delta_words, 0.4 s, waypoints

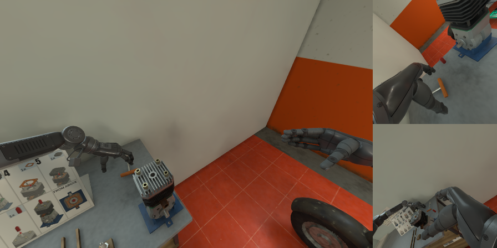R 304 268 252, -97 18 -14, -14 6 99, 96, tips 15 -12 123, 21 106 124, 4 106 125, -13 107 122, -28 104 102. L -307 534 390, 0 100 -1, -91 0 -41, 96, tips 15 10 124, 24 -104 125, 6 -104 125, -10 -41 66, -22 -39 59. Base. Camera 639, 0 61 80, 100 0 0

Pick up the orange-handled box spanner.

R right 0 tipaway 0t500500500m500500500r500500500 L right 18 down 34 away 33 tipaway 1 ccw 5t500500501i500500500m500500500r500500499l500500499 B500500500
